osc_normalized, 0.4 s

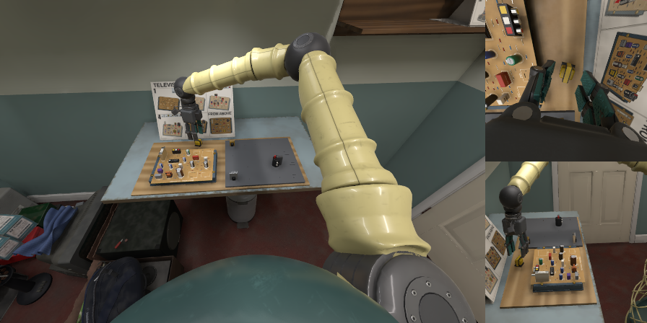R 878 -121 89, 0 1 -100, 77 -64 0, 49. Camera 124 -34 627, 63 -29 -72, -42 -91 0

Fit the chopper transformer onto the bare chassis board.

[0.004, -0.020, -0.182, 0.001, 0.000, 0.042, 0.19]
